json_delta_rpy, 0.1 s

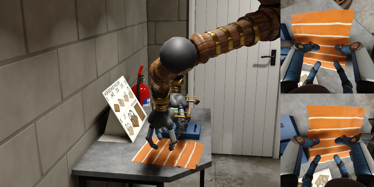R 532 -96 87, 3 26 -97, 79 58 18, 76, tips 0 -48 179, 48 0 179, 0 48 179, -48 0 179. L 552 50 81, -4 -25 -97, -61 77 -18, 76, tips 0 48 179, 48 0 179, 0 -48 179, -48 0 179. Base. Camera 364 1432 682, 20 -94 -26, -98 -20 -3

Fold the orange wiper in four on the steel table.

{"right": {"position": {"x": 0.5, "y": 0.0, "z": -13.9}}, "left": {"position": {"x": 0.1, "y": 0.2, "z": -12.7}}}
